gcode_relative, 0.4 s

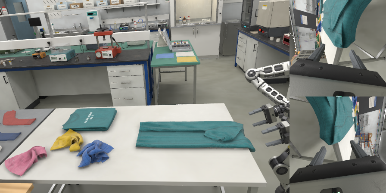R 363 -100 843, 93 1 -37, 37 0 93, 78. L 362 96 844, 93 1 -37, -37 -1 -93, 78. Base. Camera 849 1069 1571, 13 -90 -42, -99 -11 -8

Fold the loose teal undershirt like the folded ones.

T1 G91 G1 X-7.0 Y0.1 Z-23.6 A0.1 B-8.3 C-0.1 S78.4
T2 G91 G1 X-7.4 Y0.1 Z-23.5 A-0.2 B-8.1 C0.2 S78.3
